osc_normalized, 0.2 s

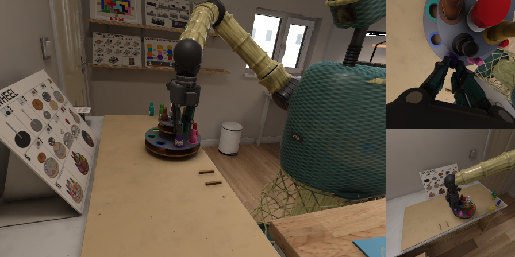R 663 -43 1012, 0 0 -100, -100 -9 0, 16. Camera 883 577 1282, -36 -86 -38, -93 35 9

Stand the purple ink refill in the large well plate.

[0.004, 0.004, -0.079, 0.000, 0.000, 0.000, 0.84]
